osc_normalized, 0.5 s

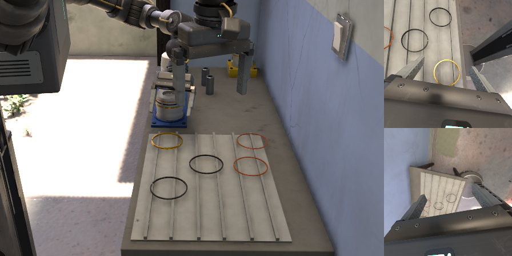R 417 -403 409, 0 0 -100, -97 -26 0, 110. L 413 117 122, -25 -59 -77, -92 40 -1, 110. Base. Camera 257 -1056 700, 17 86 -47, 98 -18 2

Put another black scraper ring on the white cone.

[0.000, 0.000, 0.000, 0.000, 0.000, 0.000, -1.00, -0.108, -0.721, -0.112, 0.055, -0.041, -0.526, -0.99, 0.000, 0.000, 0.000]
